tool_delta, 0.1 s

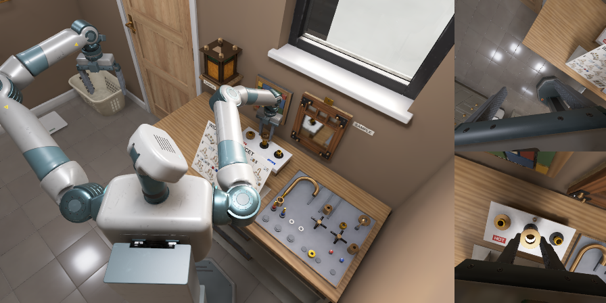R 235 1121 1025, 0 100 -1, 84 0 -54, 51. L -492 766 942, 0 100 0, 100 0 -2, 128. Base. Camera 1279, 2 78 63, 100 -2 0

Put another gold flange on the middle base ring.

R502499510501500500490 L500500500500500500500 B500500500
